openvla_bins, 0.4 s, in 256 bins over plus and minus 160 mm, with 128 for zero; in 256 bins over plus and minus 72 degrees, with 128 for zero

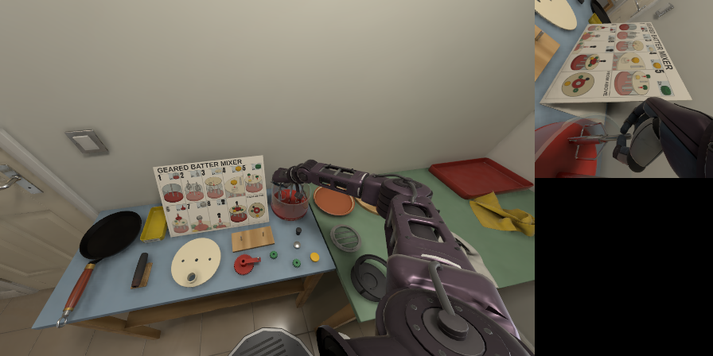R 54 32 764, 7 41 91, -93 -30 20, 0, tips 14 29 91, 16 46 92, 5 38 53, -9 36 47, -18 35 43. Base. Head -21 44. Camera 703, 0 -72 -70

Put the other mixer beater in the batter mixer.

128 134 133 128 128 128 0 128 128 128 128 128 128 128 128 128 128 128 128 128 128 128 128 128 128 128 128
